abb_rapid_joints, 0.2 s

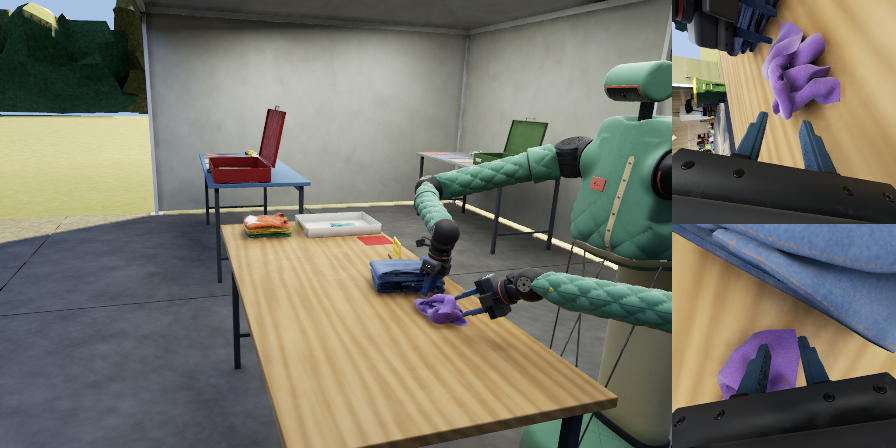R joints 69 38 -86 110 -119 95 130, 706 -116 40, 11 -18 -98, -84 -54 0, 34. L joints 55 55 -79 120 49 -27 -73, 706 89 77, 47 -70 -53, -29 44 -85, 39. Torso joints 681. Base. Camera 1444 1207 644, -29 -92 -25, -96 29 3
T_ROB_R: MoveAbsJ [68.5,37.7,-86.2,110.2,-118.5,94.7,129.9], vmax, fine, tool0;
T_ROB_R: g_MoveTo 34.1;
T_ROB_L: MoveAbsJ [54.7,55.0,-78.7,119.6,48.9,-27.1,-73.1], vmax, fine, tool0;
T_ROB_L: g_MoveTo 39.4;
Set_torso [680.8];
Set_base [0.0,0.0,0.0];

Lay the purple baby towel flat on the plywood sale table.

T_ROB_R: MoveAbsJ [68.3,37.7,-86.3,109.9,-118.8,94.4,129.8], vmax, fine, tool0;
T_ROB_L: MoveAbsJ [54.6,54.3,-78.7,119.0,48.6,-27.2,-73.0], vmax, fine, tool0;
